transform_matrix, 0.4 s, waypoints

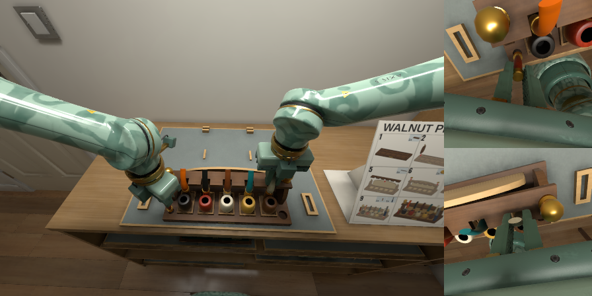R 411 -125 129, 0 0 -100, 0 -100 0, 14. L 356 156 108, 0 -1 -100, -50 -86 1, 15. Base. Camera 173 3 506, 68 2 -73, 3 -100 0
right matrix: 1.000 0.003 0.003 0.411 0.003 -1.000 0.001 -0.125 0.003 -0.001 -1.000 0.129; gripper: 0.014
left matrix: 0.863 -0.505 -0.001 0.356 -0.505 -0.863 -0.006 0.156 0.002 0.006 -1.000 0.108; gripper: 0.015
base: 0.000 0.000 0.000

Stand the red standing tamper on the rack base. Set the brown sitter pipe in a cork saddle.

right matrix: 1.000 0.003 0.004 0.410 0.003 -1.000 0.001 -0.125 0.004 -0.001 -1.000 0.129; gripper: 0.025
left matrix: 0.867 -0.498 0.002 0.357 -0.498 -0.867 0.001 0.157 0.001 -0.002 -1.000 0.108; gripper: 0.000
base: 0.000 0.001 0.000
